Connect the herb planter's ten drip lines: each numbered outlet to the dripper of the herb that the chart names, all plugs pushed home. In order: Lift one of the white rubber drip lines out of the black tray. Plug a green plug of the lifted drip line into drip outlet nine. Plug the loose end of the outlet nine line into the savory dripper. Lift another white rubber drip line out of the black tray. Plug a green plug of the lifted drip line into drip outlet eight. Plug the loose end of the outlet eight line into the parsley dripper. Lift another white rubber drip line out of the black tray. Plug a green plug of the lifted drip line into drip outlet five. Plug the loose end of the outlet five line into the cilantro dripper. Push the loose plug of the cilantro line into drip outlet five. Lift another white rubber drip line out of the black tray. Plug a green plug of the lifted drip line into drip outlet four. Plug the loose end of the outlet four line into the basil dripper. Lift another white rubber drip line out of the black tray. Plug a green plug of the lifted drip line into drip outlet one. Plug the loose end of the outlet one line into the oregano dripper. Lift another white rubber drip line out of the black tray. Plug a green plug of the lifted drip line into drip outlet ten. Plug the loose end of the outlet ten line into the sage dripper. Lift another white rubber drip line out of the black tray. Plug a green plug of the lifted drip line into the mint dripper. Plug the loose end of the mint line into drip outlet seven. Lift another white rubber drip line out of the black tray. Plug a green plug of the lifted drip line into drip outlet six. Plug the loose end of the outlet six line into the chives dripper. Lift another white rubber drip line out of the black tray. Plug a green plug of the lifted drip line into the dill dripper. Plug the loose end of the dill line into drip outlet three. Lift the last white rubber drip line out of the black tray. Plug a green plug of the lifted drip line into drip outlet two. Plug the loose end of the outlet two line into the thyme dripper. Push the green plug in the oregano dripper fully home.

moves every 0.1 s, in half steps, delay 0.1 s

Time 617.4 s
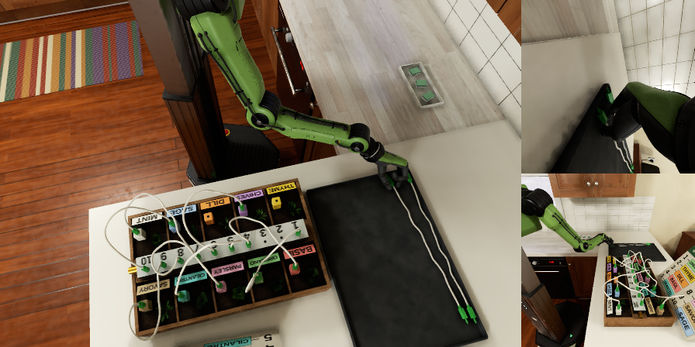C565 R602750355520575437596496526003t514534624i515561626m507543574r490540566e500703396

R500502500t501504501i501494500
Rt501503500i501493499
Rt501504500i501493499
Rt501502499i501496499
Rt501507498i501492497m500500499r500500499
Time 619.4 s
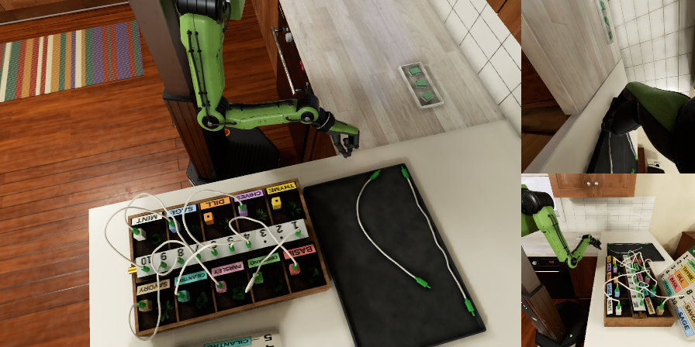C565 R564743383523580445594495533000t515541624i517551625m507544565r490542558e456712404

R429522550506494502500m500501498
R431528548506494502500t500503499i500496499
R435538545506494500500t500502499m500500501r500499501
R441542541504494500500i501496499m500499503r500499502
R449538535502494500500m500499504r500499503
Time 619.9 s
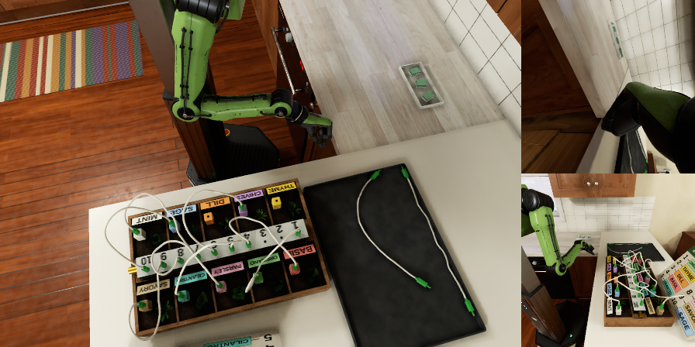C565 R546750396526583451592494538000t515540624i517552626m507545564r490543557e438709413

R459528527502496500500r500499503
R476516517
R492506506502500500500m500500501
hold
Ri500497499
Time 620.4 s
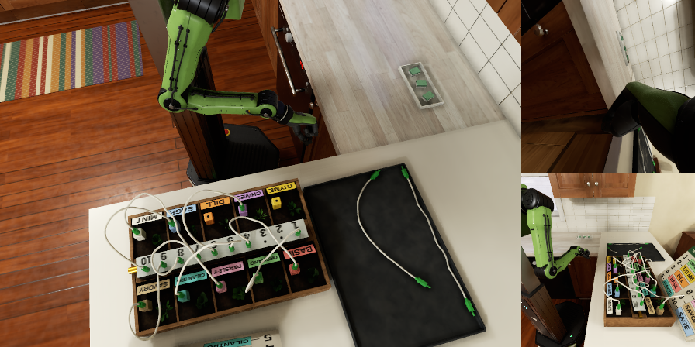C565 R539755401527584452591493540000t515540624i517551626m507544567r490541560e432708417

hold
Rt500499500i500502500m500500502r500500502
Rt500490500i499511500m500499505r500499504
Rt500485500i498519501m500500506r500499505
Ri498516500m500500505r500499504
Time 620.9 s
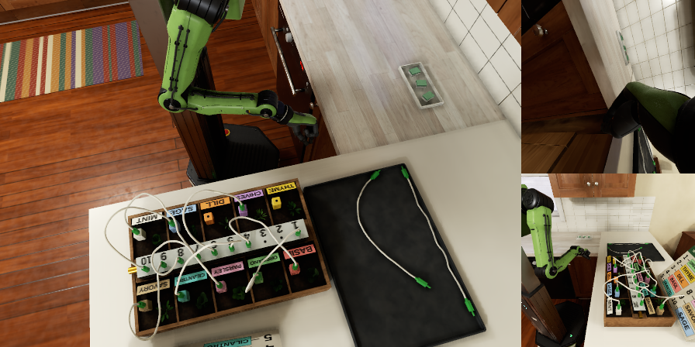C565 R539755401527584452591493540004t515532624i516560626m507543572r490540564e432708417

hold
hold
hold
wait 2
R502502500500500502500
R508514500502502510500
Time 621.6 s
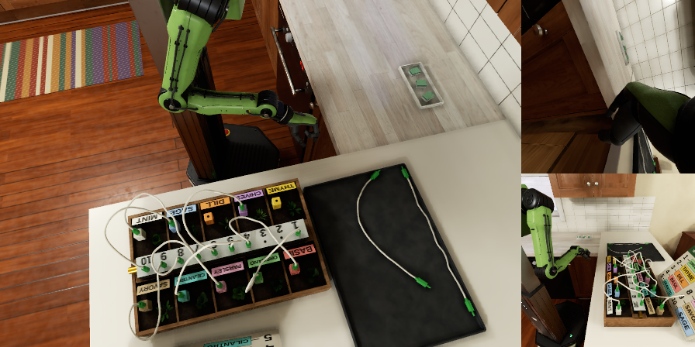C565 R539755400527584452592493540017t515525624i515569626m507544575r490540566e433708417

R516526500504506520500
R524532499507508528500
R526532503507508532500
R524526507509506530500t500501500
R520518510507506526500
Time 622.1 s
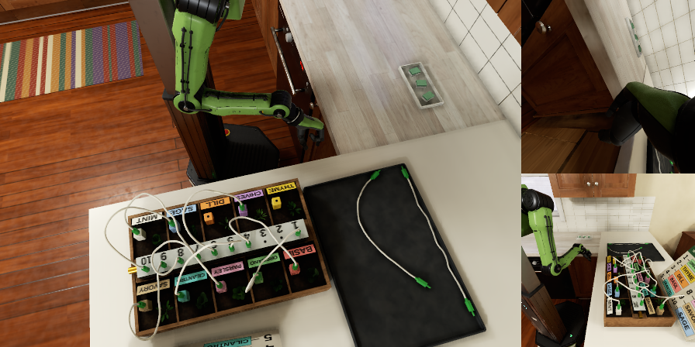C565 R543762401506589456593511535017t515525624i515569626m507544575r490540566e448713419

R514510508506504522500
R510506508504502516500
R506502504502502508500
R502502502
R500500500500500500500
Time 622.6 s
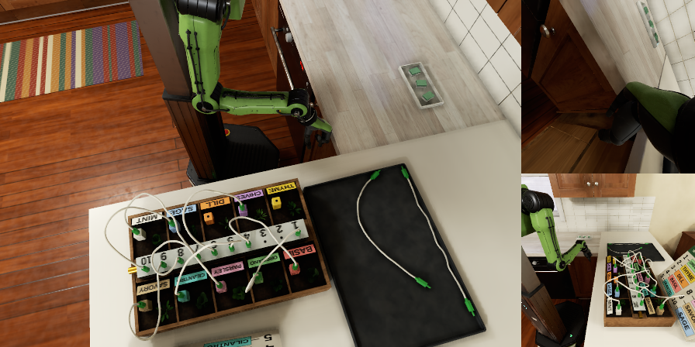C565 R546765402492591460592523533016t515525624i515569626m507544575r490540566e457714420

hold
hold
hold
hold
R494486490500506510500t500504500i500495500
R489470476500512520500
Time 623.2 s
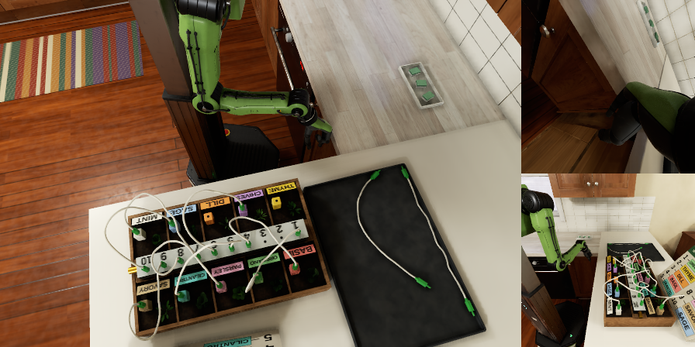C565 R545764402489591460591525532015t515526624i515569626m507544575r490540566e457714419

R493452466503520524500i500495500
R503442464502528520500t500503500i500497500
R525438465502532508500i500496499m500500499
R545440469504534496500t500506499i501492498m500500497r500500498
R557448475504532486500t500499500i500499500m499500500r500500501
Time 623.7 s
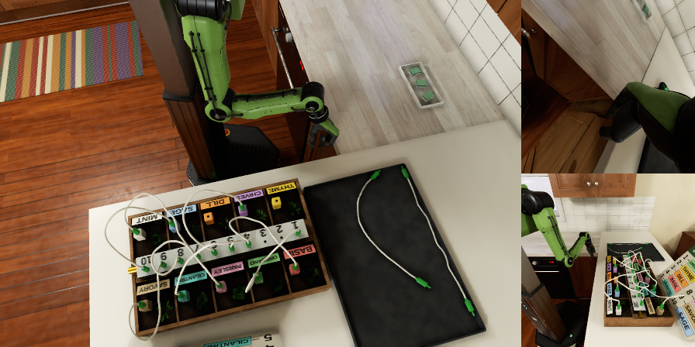C565 R548749393470590468593534510006t515531624i515561625m507544573r490540566e470714410

R563460477506530480500t500503499i501497499m499500500r500500499
R561470477505528476500t500499501i500504501m500500502r500500501
R557476473505528476500t500502500i500499500m501500500
R545482469505528478500t500506499i500495499m500500498r500501498
R537488463506530480500t499499500i499502500m500499500r500500501
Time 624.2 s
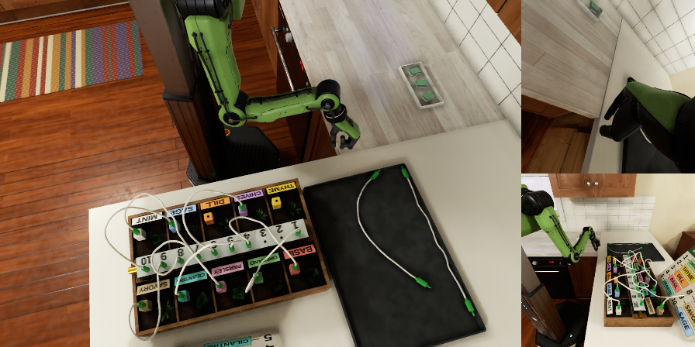C565 R563742387481596479598516485003t515534624i516559625m507544573r490540565e479712404

R531494459508532482500m500500501r500500501
R527498457508534486500t500496501
R527498455508534486500i500502501
R527498455508532486500
R529498455510532484500
